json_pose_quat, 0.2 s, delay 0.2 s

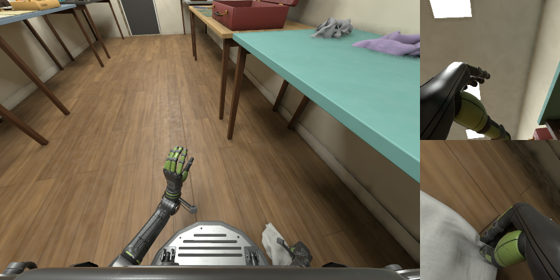R 161 -442 17, -1 0 -100, 57 -82 -1, 0, tips 14 31 124, 22 46 124, 4 47 125, -13 47 122, -28 49 110. L 414 86 530, 85 -39 34, 31 -14 -94, 96, tips 15 10 124, 21 -104 125, 4 -104 125, -13 -105 122, -27 -99 105. Base. Head 0 48. Camera 97 0 973, 67 0 -74, 0 -100 0
{"right": {"position": [0.161, -0.442, 0.017], "rotation": [0.001, -0.954, -0.300, 0.006], "gripper": 0.000, "thumb": [0.014, 0.031, 0.124], "index": [0.022, 0.046, 0.124], "middle": [0.004, 0.047, 0.125], "ring": [-0.013, 0.047, 0.122], "little": [-0.028, 0.049, 0.110]}, "left": {"position": [0.414, 0.086, 0.530], "rotation": [0.442, -0.309, 0.485, -0.688], "gripper": 0.096, "thumb": [0.015, 0.010, 0.124], "index": [0.021, -0.104, 0.125], "middle": [0.004, -0.104, 0.125], "ring": [-0.013, -0.105, 0.122], "little": [-0.027, -0.099, 0.105]}, "base": [0.000, 0.000, 0.000], "head": [0.001, 0.837]}

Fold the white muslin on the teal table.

{"right": {"position": [0.164, -0.441, 0.053], "rotation": [-0.003, -0.954, -0.301, 0.007], "thumb": [0.016, 0.049, 0.119], "index": [0.020, 0.038, 0.120], "middle": [0.005, 0.042, 0.122]}, "left": {"rotation": [0.443, -0.308, 0.486, -0.688], "thumb": [0.015, 0.011, 0.123], "ring": [-0.013, -0.104, 0.122], "little": [-0.028, -0.103, 0.103]}}
